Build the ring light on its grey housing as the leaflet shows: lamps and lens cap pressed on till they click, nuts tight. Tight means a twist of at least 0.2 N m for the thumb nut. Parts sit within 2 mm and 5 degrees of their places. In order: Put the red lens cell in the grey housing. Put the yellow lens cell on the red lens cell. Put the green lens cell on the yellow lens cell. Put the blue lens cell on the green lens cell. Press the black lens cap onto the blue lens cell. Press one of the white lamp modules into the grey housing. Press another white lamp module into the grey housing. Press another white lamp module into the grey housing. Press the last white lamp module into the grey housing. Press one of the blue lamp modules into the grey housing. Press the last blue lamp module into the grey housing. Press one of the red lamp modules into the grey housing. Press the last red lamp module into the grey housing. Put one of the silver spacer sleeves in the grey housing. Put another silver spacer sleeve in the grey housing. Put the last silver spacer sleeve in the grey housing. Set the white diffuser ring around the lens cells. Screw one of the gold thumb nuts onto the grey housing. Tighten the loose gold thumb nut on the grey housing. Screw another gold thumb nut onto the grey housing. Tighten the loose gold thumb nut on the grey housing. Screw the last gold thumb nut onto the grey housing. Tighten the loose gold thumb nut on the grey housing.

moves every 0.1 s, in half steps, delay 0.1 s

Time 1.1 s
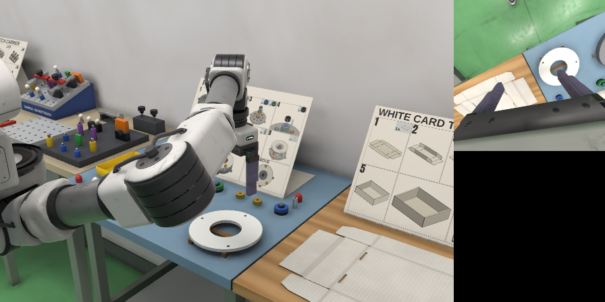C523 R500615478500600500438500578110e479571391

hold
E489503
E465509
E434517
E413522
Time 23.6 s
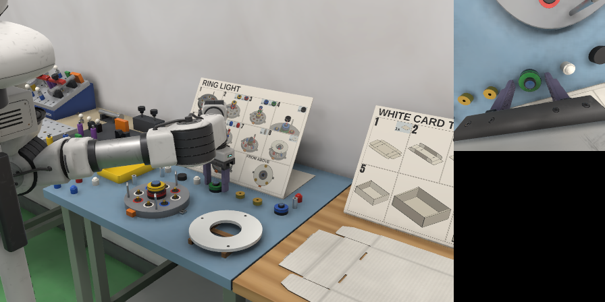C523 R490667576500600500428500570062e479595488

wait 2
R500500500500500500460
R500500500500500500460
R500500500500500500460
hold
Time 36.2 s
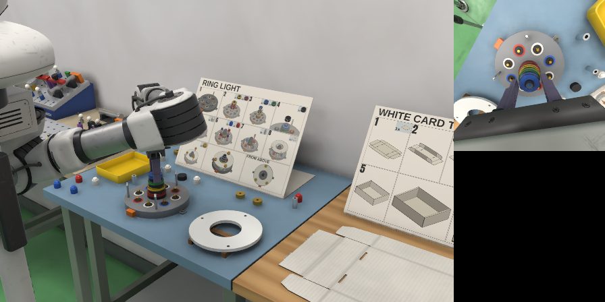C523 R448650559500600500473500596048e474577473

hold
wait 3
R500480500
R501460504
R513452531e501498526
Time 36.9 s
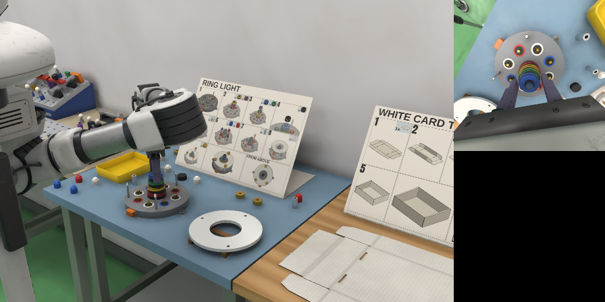C523 R448648559500600500473500596047e474576473

R525462560e511522553
R533494585e515532576
R537528595
R538546599
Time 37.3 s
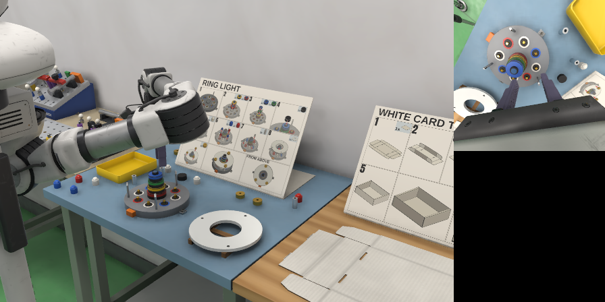C523 R453642570499600500473500596047e476579482

R536552598
R534560589500500500500
R531568576
R520566551
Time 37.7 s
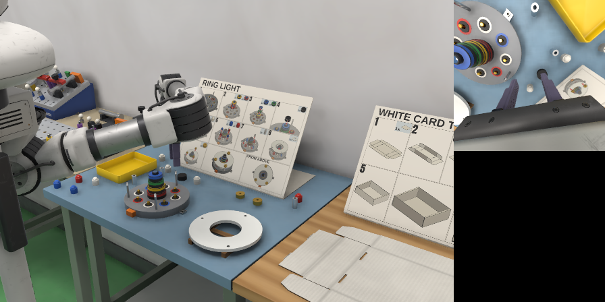C523 R460652589499600499473500596047e476586501

R509554526
R504530507
hold
hold
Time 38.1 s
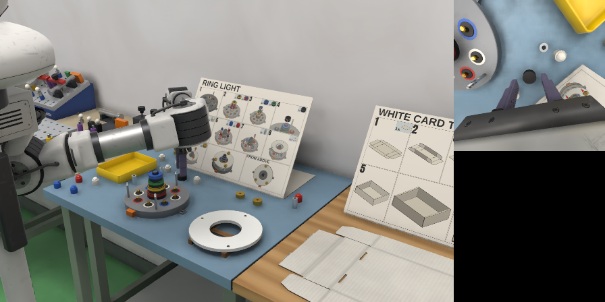C523 R463663596500600499473500596047e476592508

R500500500
R500502500
R500510500
R500518500
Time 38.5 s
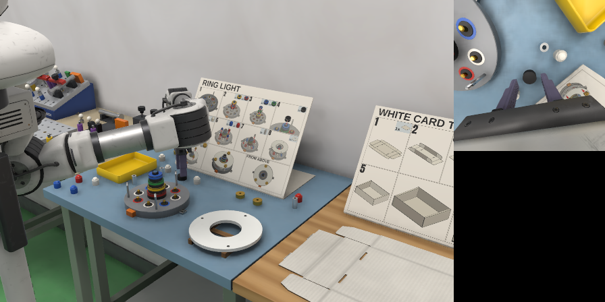C523 R463663596500600500473500596047e476592508

R500520500
R500520500
R500514500
R500508500
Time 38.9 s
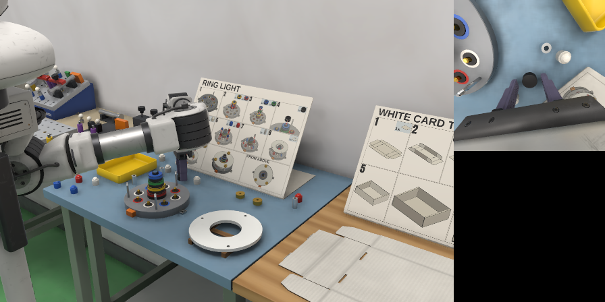C523 R463667596500600500473500596047e476594508

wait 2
R500500500500500500460
R500500500500500500460
R500500500500500500460
hold
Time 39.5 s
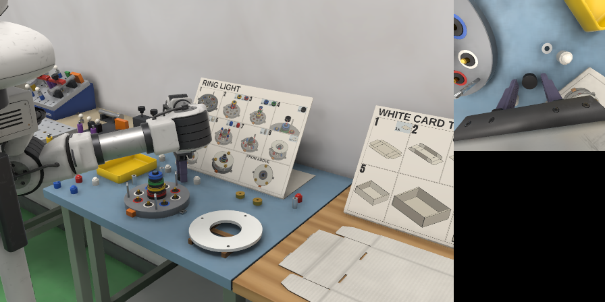C523 R463668596500600500473500596047e476595508

R500500500500500500464
hold
hold
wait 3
R500482500
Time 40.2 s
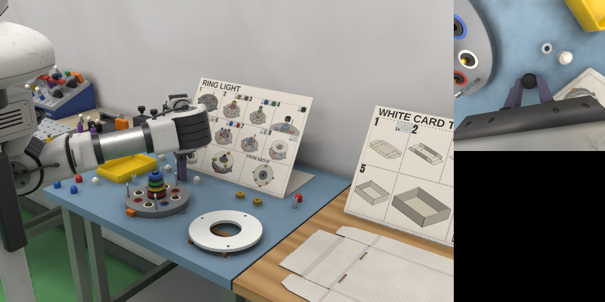C523 R463668596500600500473500596029e476595508

R499460496
R493434480
R485420461
R475422437
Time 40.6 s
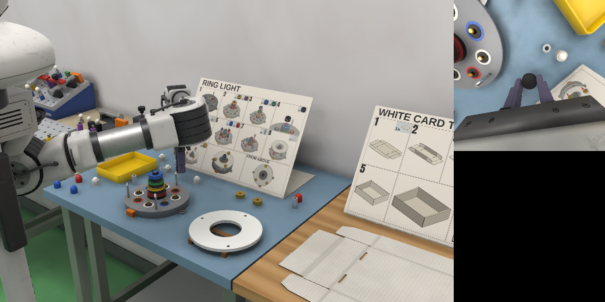C523 R462658593500600500473500596029e476591506

R468434420
R465448406
R462454403
R462462403
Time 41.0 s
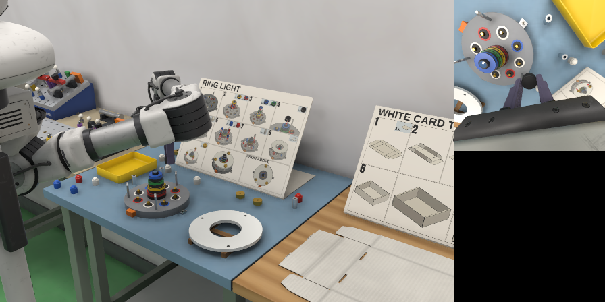C523 R455645577500600501473500596029e476582491

R464470409
R473490431
R484508456499500498500
R490512479
